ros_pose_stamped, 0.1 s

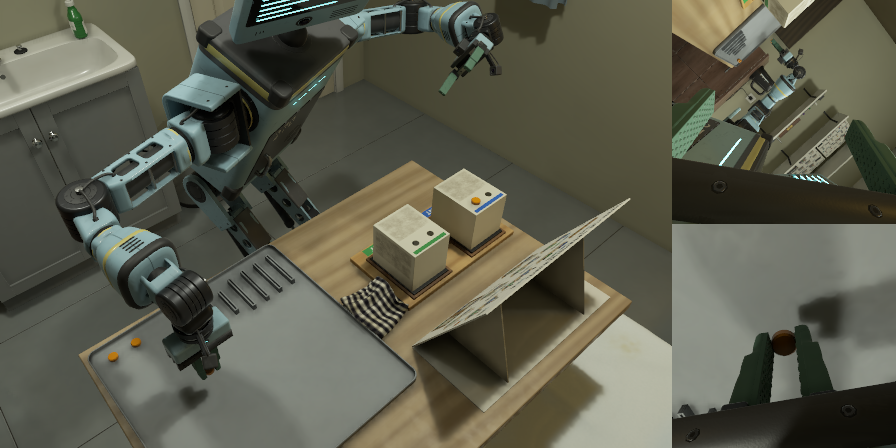R 331 -657 79, 0 -1 -100, -32 -95 1, 20. L 451 243 255, -4 -98 -20, 55 -19 81, 110. Base. Camera 875 -1040 1029, -38 61 -69, 87 50 -4
right_pose: {position: {x: 0.3313, y: -0.6574, z: 0.0789}, orientation: {x: 0.987, y: -0.162, z: 0.001, w: 0.003}}
right_gripper: {position: 0.0197}
left_pose: {position: {x: 0.4510, y: 0.2433, z: 0.2553}, orientation: {x: 0.746, y: 0.212, z: -0.196, w: 0.600}}
left_gripper: {position: 0.1100}
base: {forward: 0.0000, left: 0.0000, turn_left: 0.000}

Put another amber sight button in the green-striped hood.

right_pose: {position: {x: 0.3633, y: -0.5975, z: 0.0959}, orientation: {x: 0.987, y: -0.162, z: -0.001, w: 0.000}}
right_gripper: {position: 0.0097}
left_pose: {position: {x: 0.4511, y: 0.2434, z: 0.2552}, orientation: {x: 0.746, y: 0.212, z: -0.196, w: 0.600}}
base: {forward: -0.0001, left: -0.0001, turn_left: 0.000}
